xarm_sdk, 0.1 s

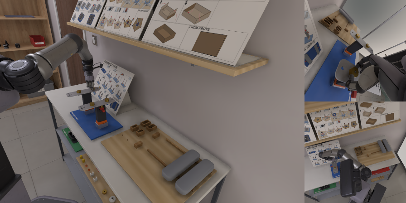R 510 -186 171, 0 0 -100, -91 -42 0, 11, tips 15 22 91, 14 55 92, 5 38 53, -8 36 47. Base. Camera -466 -669 655, 88 9 -47, 13 -99 5
arm.set_servo_cartesian([509.6, -186.4, 171.3, -180.0, 0.0, -65.1])
arm.set_gripper_position(120)
arm.move_thumb(15.1, 22.3, 90.7)
arm.move_index(14.4, 55.1, 91.8)
arm.move_middle(5.4, 37.5, 52.7)
arm.move_ring(-8.2, 35.8, 46.9)
base.move(0.0, 0.0, 0.0)

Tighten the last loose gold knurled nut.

arm.set_servo_cartesian([509.3, -187.3, 171.1, -179.9, 0.1, -33.3])
arm.set_gripper_position(155)
arm.move_thumb(14.1, 19.3, 90.7)
arm.move_index(14.4, 57.7, 91.8)
arm.move_middle(5.4, 37.0, 53.4)
arm.move_ring(-8.1, 35.9, 46.8)
base.move(-0.1, -0.1, 0.0)
